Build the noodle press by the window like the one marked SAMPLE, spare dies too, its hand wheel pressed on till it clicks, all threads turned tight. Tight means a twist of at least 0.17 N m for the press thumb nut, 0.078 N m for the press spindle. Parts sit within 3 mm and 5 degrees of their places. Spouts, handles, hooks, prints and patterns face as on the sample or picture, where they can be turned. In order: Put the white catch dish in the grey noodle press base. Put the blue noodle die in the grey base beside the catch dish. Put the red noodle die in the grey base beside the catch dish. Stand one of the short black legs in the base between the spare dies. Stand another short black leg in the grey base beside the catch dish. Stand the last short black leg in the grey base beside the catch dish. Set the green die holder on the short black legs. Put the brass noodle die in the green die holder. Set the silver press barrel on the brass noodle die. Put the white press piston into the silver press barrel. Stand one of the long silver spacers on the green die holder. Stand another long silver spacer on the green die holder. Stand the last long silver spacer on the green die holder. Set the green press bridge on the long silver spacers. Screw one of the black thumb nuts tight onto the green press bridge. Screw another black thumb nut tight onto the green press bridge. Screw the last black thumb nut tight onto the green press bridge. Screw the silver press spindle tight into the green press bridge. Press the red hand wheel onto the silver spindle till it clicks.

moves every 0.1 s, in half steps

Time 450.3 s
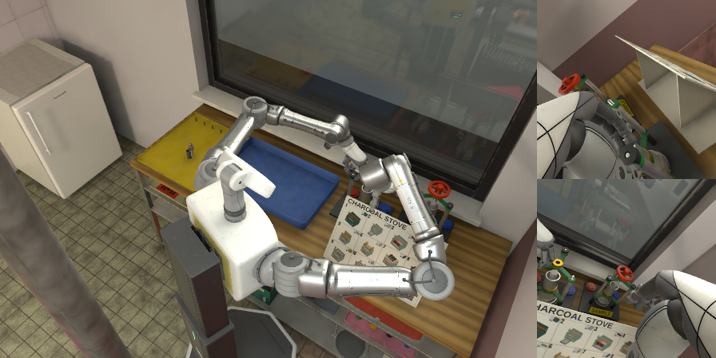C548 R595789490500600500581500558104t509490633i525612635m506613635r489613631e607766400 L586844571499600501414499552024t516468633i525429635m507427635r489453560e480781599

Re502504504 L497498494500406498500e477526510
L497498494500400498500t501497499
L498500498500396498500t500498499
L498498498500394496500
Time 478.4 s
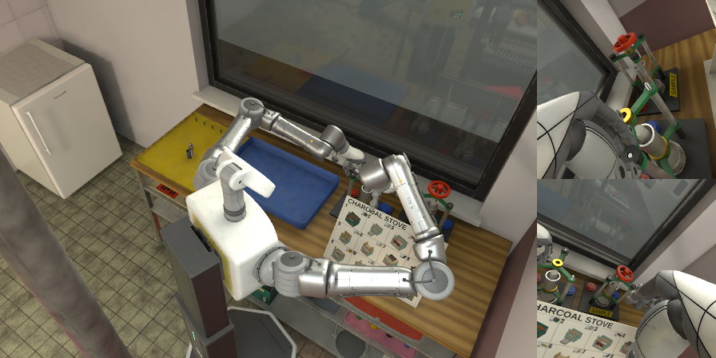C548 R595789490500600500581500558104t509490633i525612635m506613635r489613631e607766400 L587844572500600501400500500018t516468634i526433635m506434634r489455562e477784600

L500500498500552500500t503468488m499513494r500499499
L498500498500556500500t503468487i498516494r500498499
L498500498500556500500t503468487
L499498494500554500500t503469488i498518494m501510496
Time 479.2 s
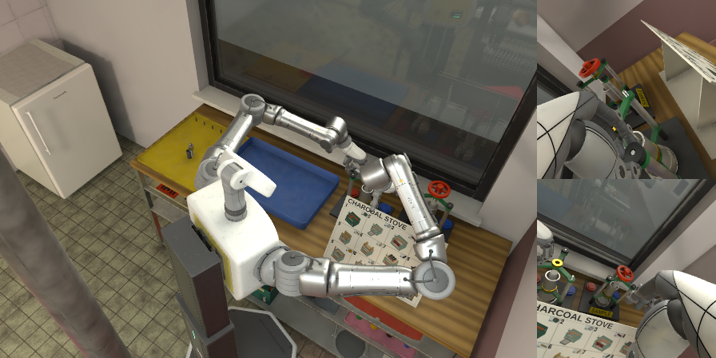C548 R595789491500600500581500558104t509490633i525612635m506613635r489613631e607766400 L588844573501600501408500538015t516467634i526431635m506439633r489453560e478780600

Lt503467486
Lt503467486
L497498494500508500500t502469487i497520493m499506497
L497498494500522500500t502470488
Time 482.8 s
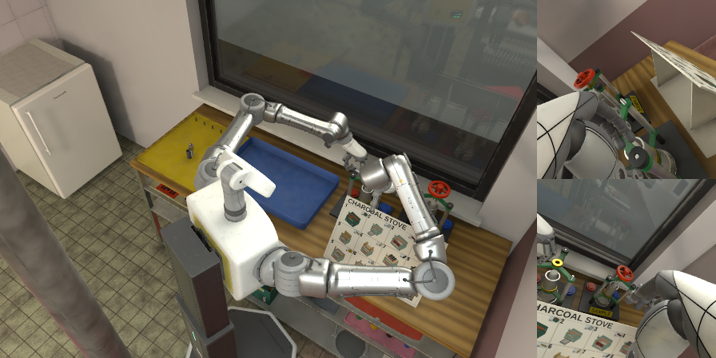C548 R595789490500600500581500558104t509490633i525612635m506613635r489613631e607766400 L586838572500600501412500548034t514475634i526424635m507424635r489456571e479779599

L443450526500482500500t500501500i500498500m500498500r500500501
L417476541500478500500t499504500i500495500m500495500
L404510548500474500500i500496500e405488520
L400532551500470500500
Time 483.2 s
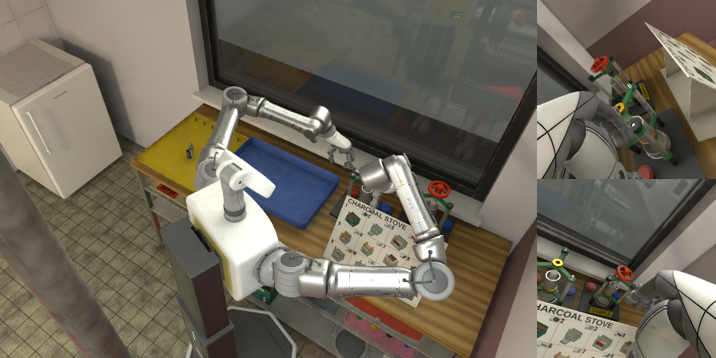C548 R595789490500600500581500558104t509490633i525612635m506613635r489613631e607766400 L569836581501600501405500532041t514478634i526420635m507420635r489456571e462774604

L400534551498470500500
L400534549498470500500t500501500
L402534550500468500500
L402534550500466502500
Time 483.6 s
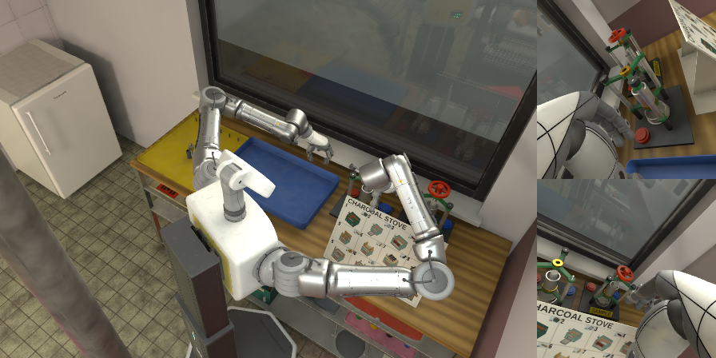C548 R595789491500600500581500558104t509490633i525612635m506613635r489613631e607766400 L549843593501600501400501509043t514479634i526420635m507419635r489456571e439774605

L400532549500464502500
L400532549500464500500
L402534550500464500500
L402534548500462500500
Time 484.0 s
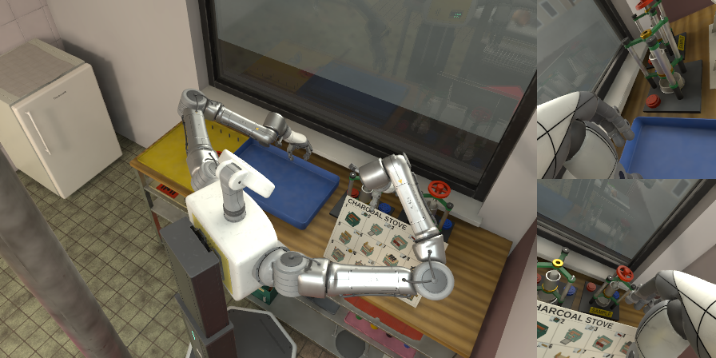C548 R595789491500600500581500558104t509490633i525612635m506613635r489613631e607766400 L528850604501600500402501482043t514479634i526420635m507419635r489456571e419774602

L402534550500462502500
L402532548500462502500
L402532548500460500500
L400532545500460500500
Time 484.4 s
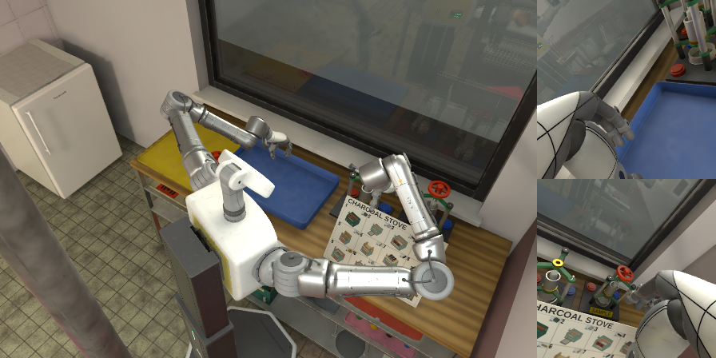C548 R595789491500600500581500558104t509490633i525612635m506613635r489613631e607766400 L507858614501600500411501455043t514479634i526420635m507419635r489456571e405772596

L397532543500462500500
L397532539500462500500
L398532535500462502500
L396532531500462502500
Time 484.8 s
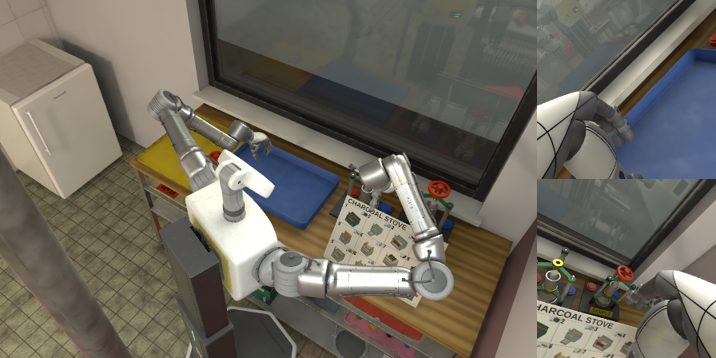C548 R594789491500600500581500558104t509490633i525612635m506613635r489613631e607766400 L486865623500600500427500432043t514479634i526420635m507419635r489456571e395766590

L394532529500462500500
L393532524500462500500
L391532520500464500500
L392532516500466500500
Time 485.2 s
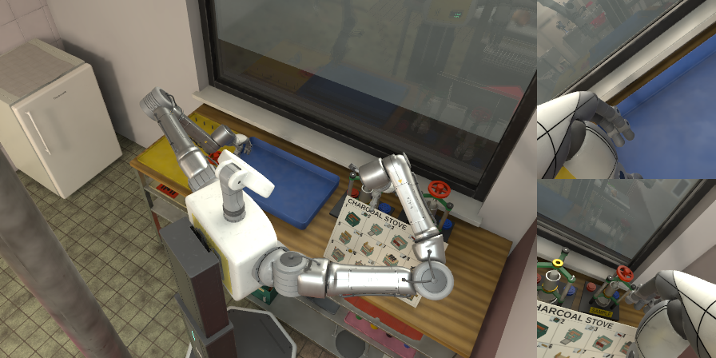C548 R595789491500600500581500558104t509490633i525612635m506613635r489613631e607766400 L463872629500600500447500415043t514479634i526420635m507419635r489456571e391760585

L390532514500466500500
L390530512500466500500
L390530512500468500500
L390532510500470500500
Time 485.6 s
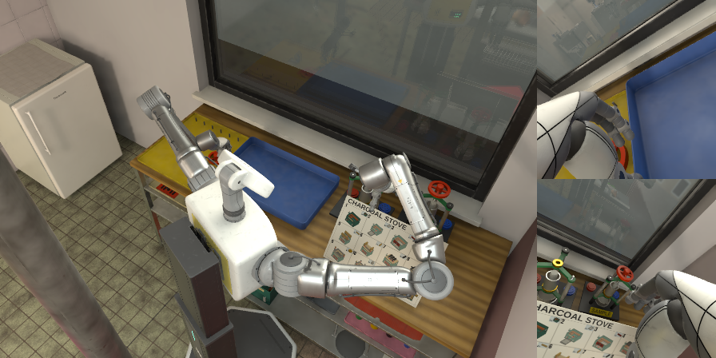C548 R595789491500600500581500558104t509490633i525612635m506613635r489613631e607766400 L443878632501600500466501406043t514479634i526420635m507419635r489456571e389757583

L392538510500472500500
L411554508500476500500
L431570505498478502500
L462566502500482502500
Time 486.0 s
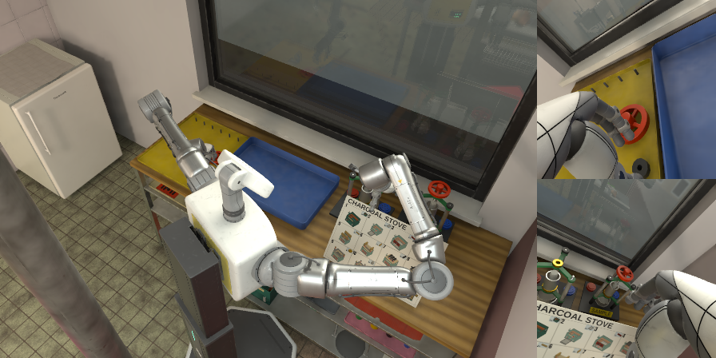C548 R594789491500600500581500558104t509490633i525612635m506613635r489613631e607766400 L422892634500600499486499401043t514479634i526420635m507419635r489456571e388762584

L484550500500488500500
L496526498
hold
L500496498502500502500
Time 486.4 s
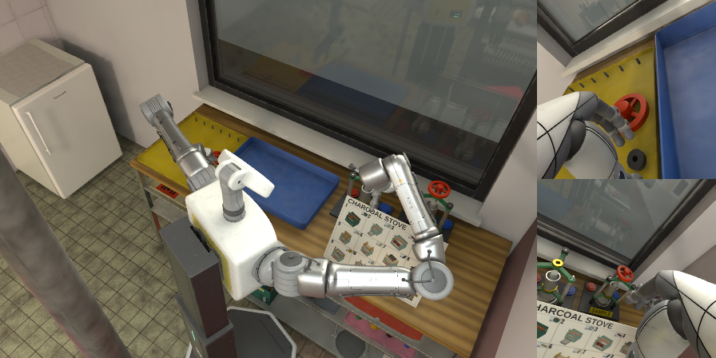C548 R595789491500600500581500558104t509490633i525612635m506613635r489613631e607766400 L421897634501600500489500401043t514479634i526420635m507419635r489456571e388768586

hold
L500498498
hold
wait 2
L500496496
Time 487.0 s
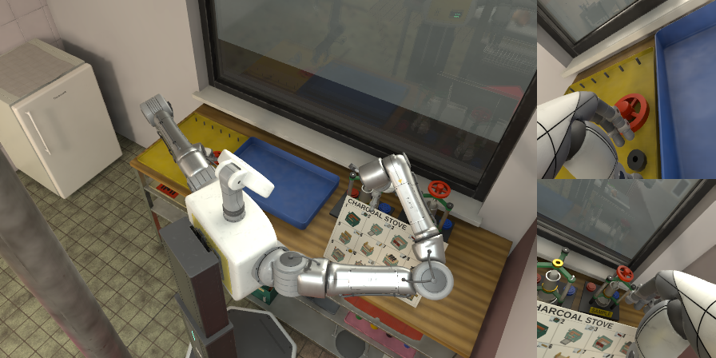C548 R595789491500600500581500558104t509490633i525612635m506613635r489613631e607766400 L422897635500600500489500401043t514479634i526420635m507419635r489456571e388768586

hold
L500496498
hold
hold
L498508498
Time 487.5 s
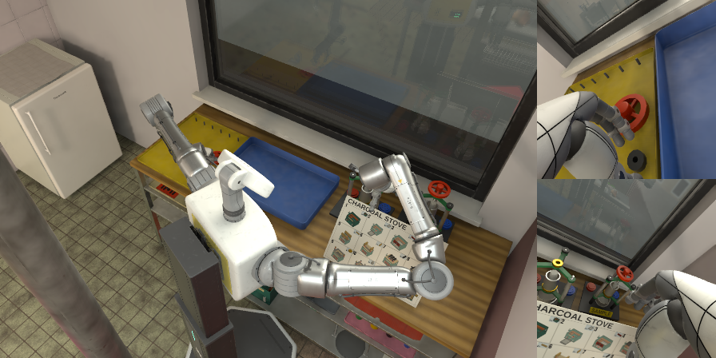C548 R595789491500600500581500558104t509490633i525612635m506613635r489613631e607766400 L422897635500600500489500401043t514479634i526420635m507419635r489456571e388768586

L496520498e507516509
L496524498
L500520498t500498500i500501500m500501500
L498516498t501494500i500505500m500505500
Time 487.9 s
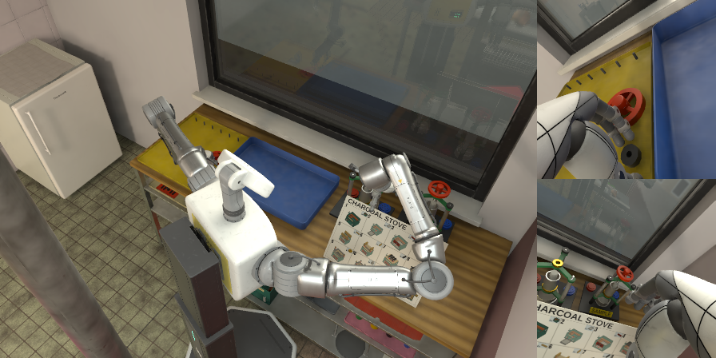C548 R595789491500600500581500558104t509490633i525612635m506613635r489613631e607766400 L421902635500600500489500401041t514478634i526421635m507420635r489456571e389772588

L500510498
Lt501495500i500505500m500505500
Lt501495500i500505500m500505500
Lm500505500
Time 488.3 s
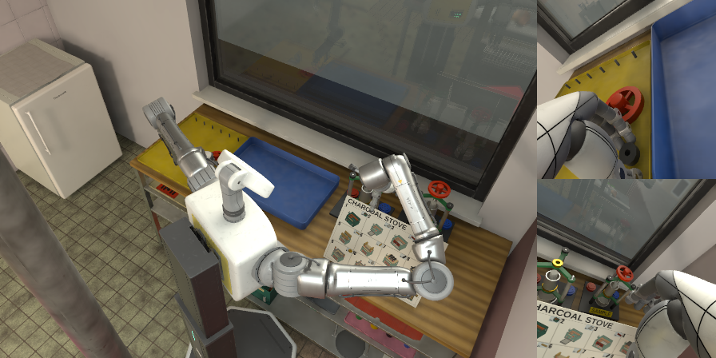C548 R595789490500600500581500558104t509490633i525612635m506613635r489613631e607766400 L421902634500600500489500401031t515473634i526427635m507426635r489456571e389773588

Lt501495500i500505500m500505500
Lt501494500i500505500m500505500
Lt501493500i500505500m500505500
Lt501492499i500505500m500505500
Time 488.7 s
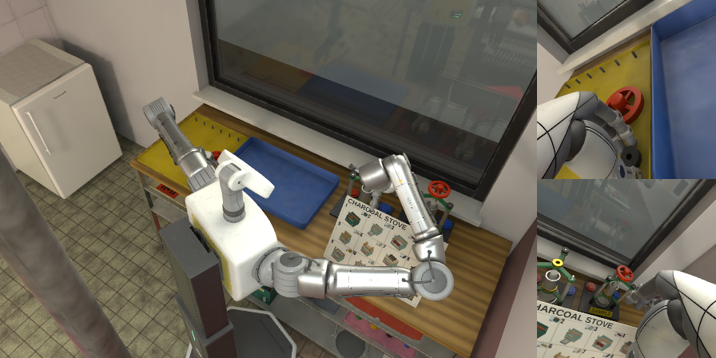C548 R595789490500600500581500558104t509490633i525612635m506613635r489613631e607766400 L421902634500600500489500401023t515472635i526433636m507432636r489456571e389773588

Lt501496499i500505500m500502500
Lt501487497i499503499m500503498r500500499
L500498500t502478494i498506497m499507496r500500497
L500480498500502498500t503471490i498509496m499510495
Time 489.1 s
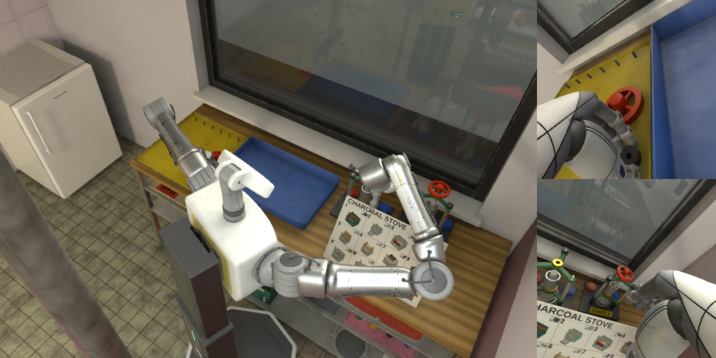C548 R595789491500600500581500558104t509490633i525612635m506613635r489613631e607766400 L421902635500600500489500401020t515469635i525433635m506433635r489456569e389773588

L502456498500506498500t503474492i498511496r500500497
L510428497502512500500t502476493i498513496r500500497
L524408499502516500500t502477493r500500497
L548406501500520500500t502477492m500511495r500500497
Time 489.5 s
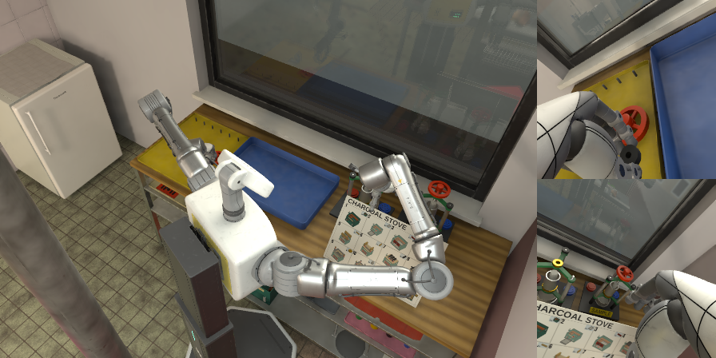C548 R594789491500600500581500558104t509490633i525612635m506613635r489613631e607766400 L425887635500600500480500402019t515468635i526433636m506433635r489456566e388762584

L570416504500522500500t502477492r500499497
L588434506500524500500t502477492r500499497
L598448507500524500500t502477493r500499497
L602454505500526498500t501476493
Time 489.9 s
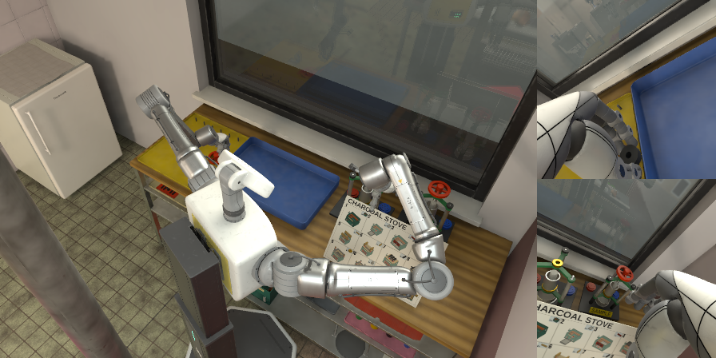C548 R595789491500600500581500558104t509490633i525612635m506613635r489613631e607766400 L444874636500600500463500407019t515469635i526433635m507433635r489455562e389755582

L604456501500528498500t501476493r500499498
L605456495500528500500t501476492m500511496
L604456491500528500500t501476492r500499499
L602454487502530500500t501476492
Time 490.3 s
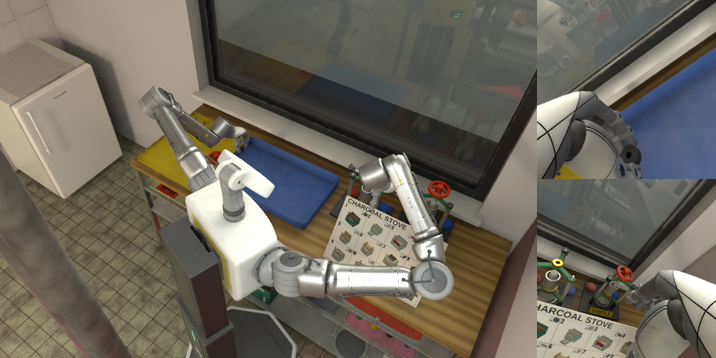C548 R595789491500600500581500558104t509490633i525612635m506613635r489613631e607766400 L466865636500600499445499417019t515469635i526433635m507433635r489454560e390758584

L601454481502530498500t501476492
L599454475502530498500t501476492
L600454469502530498500t501476492
L598454465500530500500t501476492
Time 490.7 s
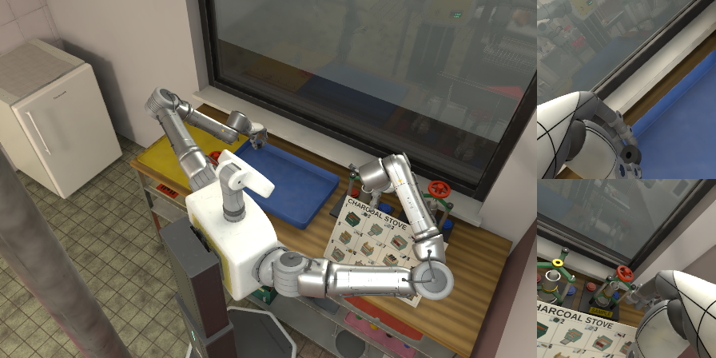C548 R595789491500600500581500558104t509490633i525612635m506613635r489613631e607766400 L485857631501600500430500429019t515469635i526433635m507433635r489454560e394762588

L597454460500530500500t501476492
L595454458500530500500t501476492
L595454456502530500500t501476492e547524531
L593454456502528500500t501476492
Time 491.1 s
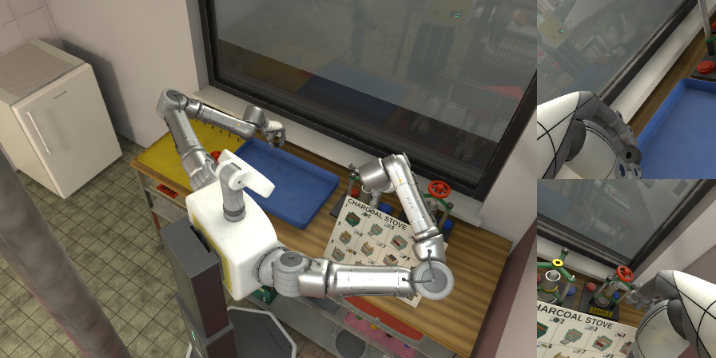C548 R595789491500600500581500558104t509490633i525612635m506613635r489613631e607766400 L508847622500600500415500448019t515469635i526433635m507433635r489454560e401768594

L595454456500528498500t501476492
L593456456500526498500t501477492
L593454456500526500500t500477492
L593454456500524500500t500477492
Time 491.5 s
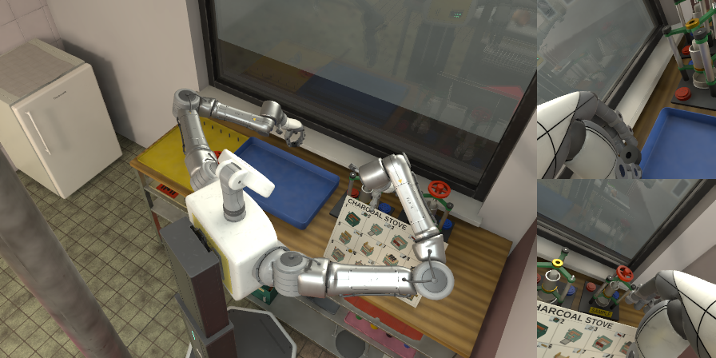C548 R595789491500600500581500558104t509490633i525612635m506613635r489613631e607766400 L528838613500600500406500465019t515469635i526433635m507433635r489454560e414773600

L595454456500522500500t500477492
L591456458500520498500t500477492
L583458461500516498500t500477492
L564468469500512498500t500477492
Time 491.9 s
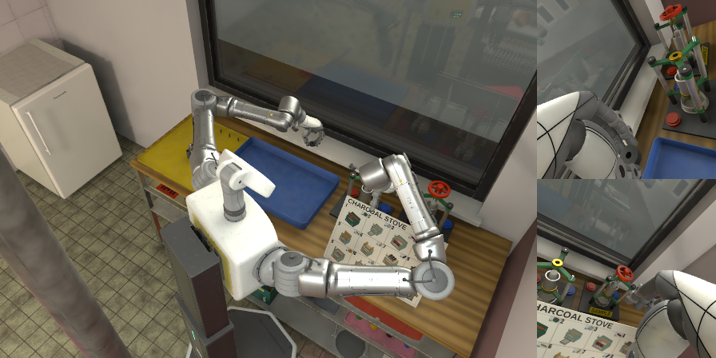C548 R595789491500600500581500558104t509490633i525612635m506613635r489613631e607766400 L547829605500600500402500478019t515469634i526433635m507433635r489454560e431776604

L543476479500508498500t500477492
L519486488t500477492
Lt500477493
Lt500477493
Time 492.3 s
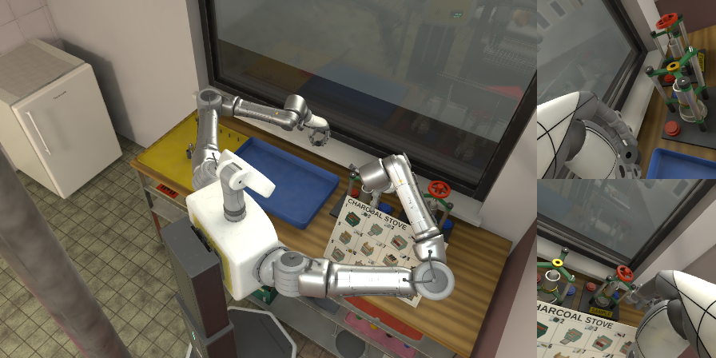C548 R595789490500600500581500558104t509490633i525612635m506613635r489613631e607766400 L551827603501600500402501481019t515469634i526433635m507433635r489454560e436777605

Lt500477493
Lt500477492
Lt500476492
Lt500476492 B501499496
L498498498502500502500t500477492 B503495484
